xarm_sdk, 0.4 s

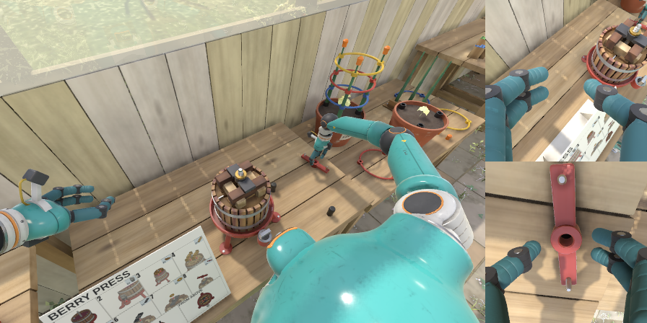R 498 -528 49, 1 1 -100, 19 -98 -1, 53, tips 0 -36 146, 12 35 147, -12 35 147. L 447 303 492, 50 -59 -64, -77 -64 -1, 37, tips 0 28 145, 12 -26 146, -12 -26 146. Base. Camera 58 182 905, 55 -35 -75, -55 -84 -1
right.set_servo_cartesian([497.8, -527.8, 48.9, -179.6, -0.5, 11.2])
right.set_gripper_position(360)
right.move_thumb(0.0, -35.9, 145.7)
right.move_index(11.5, 34.7, 146.6)
right.move_middle(-11.5, 34.7, 146.5)
left.set_servo_cartesian([446.7, 303.5, 492.4, -179.3, -50.2, -50.6])
left.set_gripper_position(249)
left.move_thumb(0.0, 27.6, 145.1)
left.move_index(11.5, -26.5, 146.4)
left.move_middle(-11.5, -26.5, 146.4)
base.move(0.0, 0.0, 0.0)

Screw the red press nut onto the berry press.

right.set_servo_cartesian([497.5, -527.4, 24.8, -179.7, -0.6, 11.2])
right.set_gripper_position(252)
right.move_thumb(0.0, -28.9, 144.5)
right.move_index(11.5, 29.0, 146.1)
right.move_middle(-11.5, 29.0, 146.0)
left.set_servo_cartesian([446.4, 303.5, 492.7, -179.3, -50.2, -50.7])
left.move_thumb(0.0, 27.7, 145.1)
left.move_index(11.5, -26.6, 146.3)
left.move_middle(-11.5, -26.6, 146.3)
base.move(-0.1, 0.0, 0.0)
